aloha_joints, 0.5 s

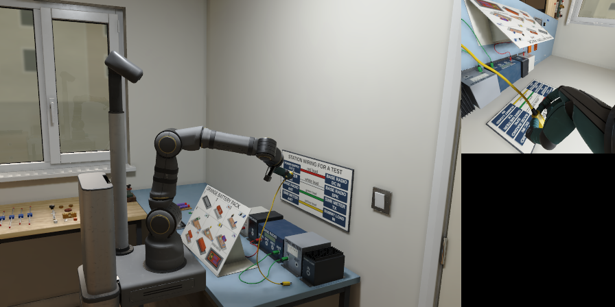R joints 31 -3 4 101 59 63 -156, 509 -72 428, 81 -12 -57, 8 99 -10, 5, tips 15 26 90, 15 49 92, 5 38 52. Torso joints 586. Base. Camera -272 -1195 760, 43 89 -18, 90 -43 2
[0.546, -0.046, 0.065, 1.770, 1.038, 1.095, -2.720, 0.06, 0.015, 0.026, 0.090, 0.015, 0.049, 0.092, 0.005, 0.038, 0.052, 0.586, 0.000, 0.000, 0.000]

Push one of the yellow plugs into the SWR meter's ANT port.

[0.436, 0.146, 0.142, 1.835, 0.894, 0.916, -2.589, 0.00, 0.016, 0.035, 0.087, 0.017, 0.039, 0.086, 0.005, 0.038, 0.053, 0.586, 0.000, 0.000, 0.000]
